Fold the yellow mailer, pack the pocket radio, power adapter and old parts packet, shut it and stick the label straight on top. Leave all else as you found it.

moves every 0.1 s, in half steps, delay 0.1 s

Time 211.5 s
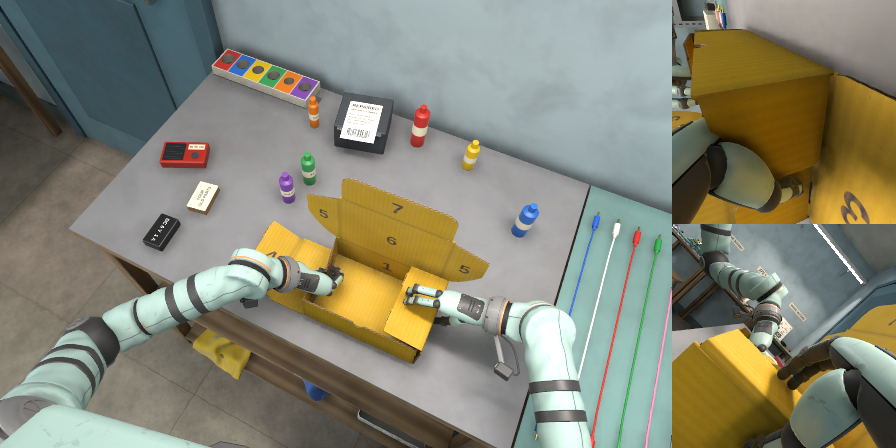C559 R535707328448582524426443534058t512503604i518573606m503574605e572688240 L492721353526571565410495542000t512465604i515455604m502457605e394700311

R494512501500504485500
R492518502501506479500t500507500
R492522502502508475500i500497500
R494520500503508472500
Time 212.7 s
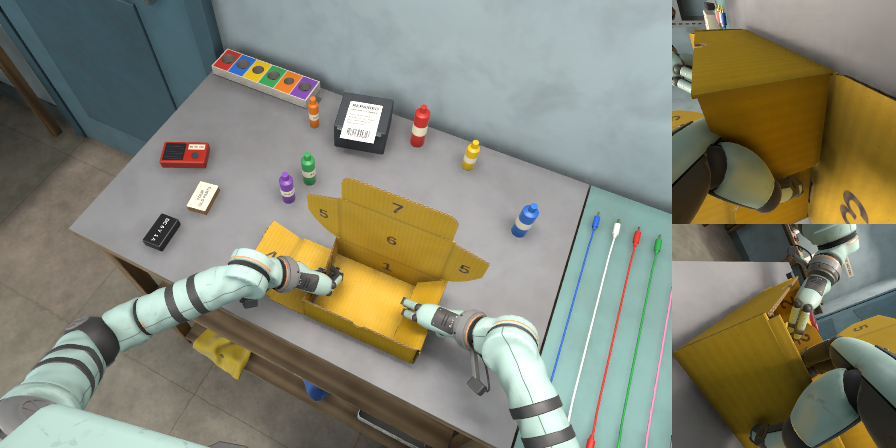C559 R536716328498592540411480541038t513516604i518567605m503566605e576687233 L492721353526571565409495542000t512465604i515455604m502456605e394700311

R503508497508502475500t500503500i500495500
R501508498509502477500t500503500i500495500m500497500
R501508498509502479500t500505499i500494500m500496500
Rt500506499i500493500m500496500
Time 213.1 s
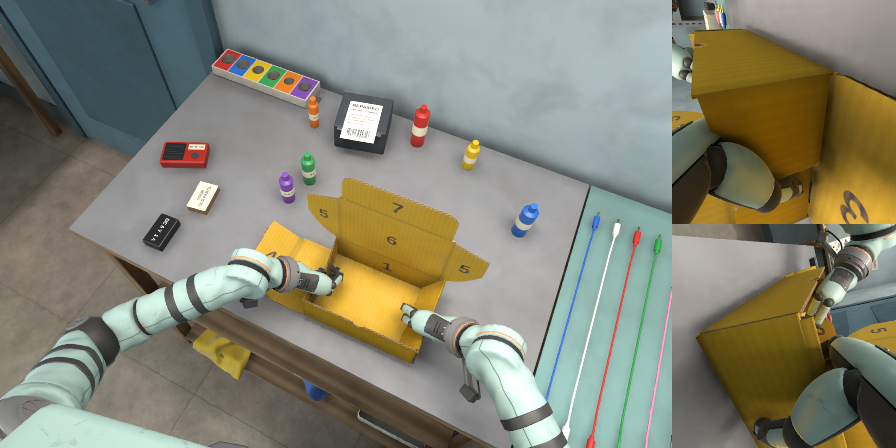C559 R537718327515588546410493542031t513520604i518565605m503563605e576688231 L492721353526571566409495542000t512465604i515455604m502456605e394700311

R502502500501500496500t500506499i500492499m500496500
Rt500505499i500492499
Rt500504499i500492499m500497499
R500498500500500500500t501505499i500491499m500496499 L500498500500500500500
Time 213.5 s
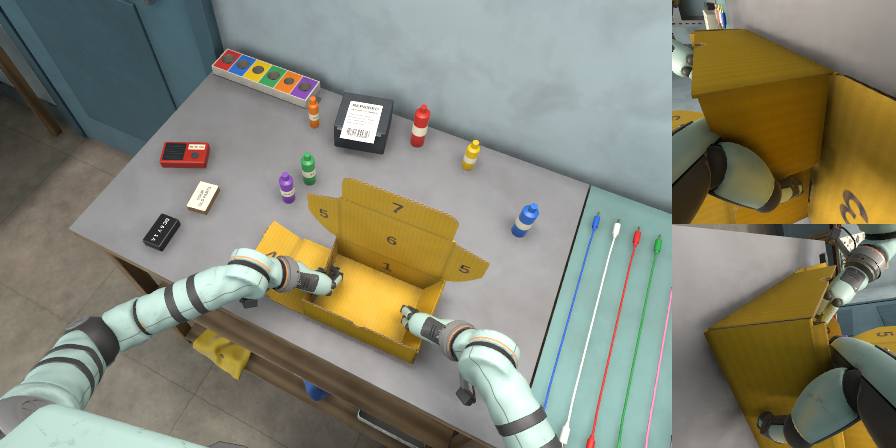C559 R537718327518586547409496542025t513525603i518563605m503561605e576688231 L492721353526571565409495542000t512465604i515455604m502456605e394700311

Rt501508498i500489498m500494499
Rt501509498i499488498
Rt501512497i499488498m500494499
Rt501513496
